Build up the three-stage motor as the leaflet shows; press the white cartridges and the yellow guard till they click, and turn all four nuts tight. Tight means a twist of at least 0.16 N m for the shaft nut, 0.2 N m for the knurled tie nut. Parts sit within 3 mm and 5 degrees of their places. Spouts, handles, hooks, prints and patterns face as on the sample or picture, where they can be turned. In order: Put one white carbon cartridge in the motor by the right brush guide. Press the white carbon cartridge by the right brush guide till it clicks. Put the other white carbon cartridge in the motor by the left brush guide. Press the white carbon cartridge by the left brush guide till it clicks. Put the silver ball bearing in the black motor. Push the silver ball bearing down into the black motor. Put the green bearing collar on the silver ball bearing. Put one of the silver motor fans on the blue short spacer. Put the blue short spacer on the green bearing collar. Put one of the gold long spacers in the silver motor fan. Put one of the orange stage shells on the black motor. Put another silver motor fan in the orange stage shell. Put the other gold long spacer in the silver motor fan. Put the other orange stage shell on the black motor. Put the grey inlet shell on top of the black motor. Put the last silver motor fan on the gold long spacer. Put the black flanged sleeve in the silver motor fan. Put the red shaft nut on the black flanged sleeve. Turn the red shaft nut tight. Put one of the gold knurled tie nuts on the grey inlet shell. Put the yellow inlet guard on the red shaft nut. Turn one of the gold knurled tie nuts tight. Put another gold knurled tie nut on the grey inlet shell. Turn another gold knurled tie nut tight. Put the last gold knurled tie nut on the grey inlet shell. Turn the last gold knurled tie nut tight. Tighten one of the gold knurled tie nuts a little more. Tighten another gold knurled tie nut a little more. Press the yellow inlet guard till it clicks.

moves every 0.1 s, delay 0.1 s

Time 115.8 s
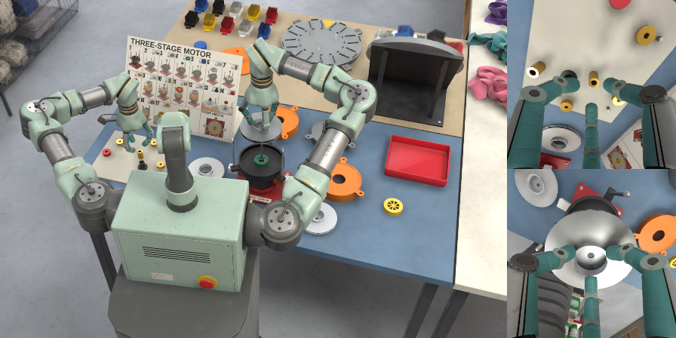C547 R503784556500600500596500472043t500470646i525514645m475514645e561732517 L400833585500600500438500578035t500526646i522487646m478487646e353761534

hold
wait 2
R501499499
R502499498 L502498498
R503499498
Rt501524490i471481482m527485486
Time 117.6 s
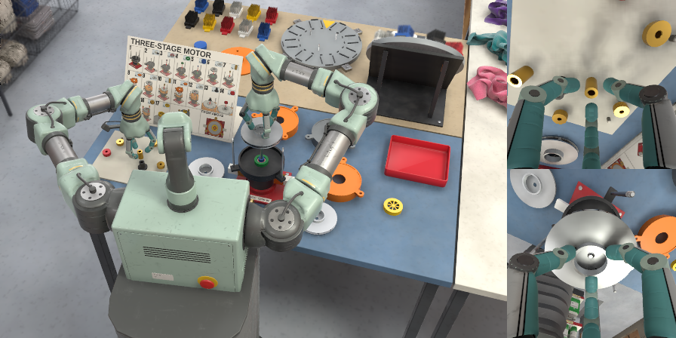C547 R504789556500600500596500472043t500470646i525514645m475514646e562735517 L401843586500600500438500578035t500526646i522487646m478487646e355767535

hold
hold
hold
R500509499
R500522499
R500539499
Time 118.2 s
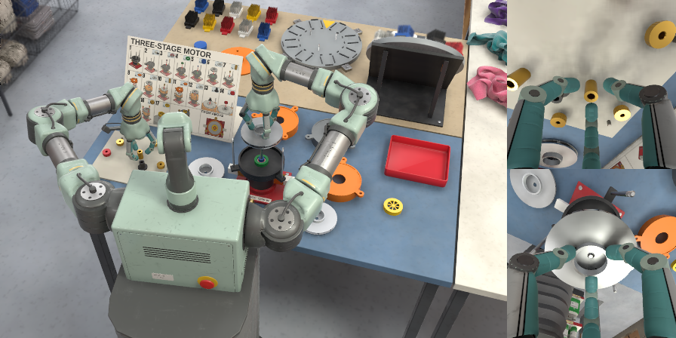C547 R504790556500600500596500472043t500470646i525514645m475514646e563736518 L401844586500600500438500578035t500526646i522487646m478487646e355767535

R501549499
R501553499t501524490i471483483m526484486
R501551498
R500539498
R500526498
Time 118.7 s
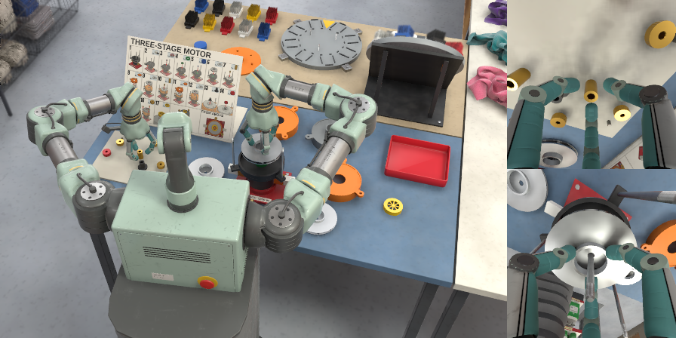C547 R504808556500600500596500472043t500470646i525514645m475514646e564747520 L401844587500600500438500578035t500526646i522487646m478487646e355767535

R500513499
hold
hold
hold
R501501499t501518493i477486488m520488490 L501499499500499500500t500497500i497502500m503502500
